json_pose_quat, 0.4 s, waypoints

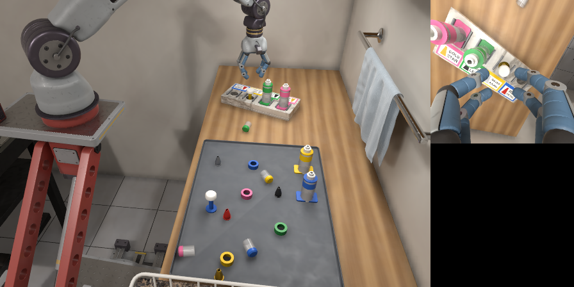R 651 -489 152, 2 -1 -100, -35 94 -2, 39, tips 19 -27 146, 18 27 146, -18 25 146, -18 -25 146. Base. Camera -582 -596 739, 78 17 -60, 20 -98 -1
{"arm": {"position": [0.651, -0.489, 0.152], "rotation": [0.007, -0.178, 0.984, -0.008], "gripper": 0.039, "thumb": [0.019, -0.027, 0.146], "index": [0.018, 0.027, 0.146], "middle": [-0.018, 0.025, 0.146], "ring": [-0.018, -0.025, 0.146]}, "base": [0.000, 0.000, 0.000]}

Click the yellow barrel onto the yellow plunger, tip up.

{"arm": {"position": [0.567, -0.536, 0.165], "rotation": [0.001, 0.115, 0.993, -0.003], "gripper": 0.036, "thumb": [0.019, -0.026, 0.146], "index": [0.018, 0.026, 0.146], "ring": [-0.018, -0.026, 0.146]}}
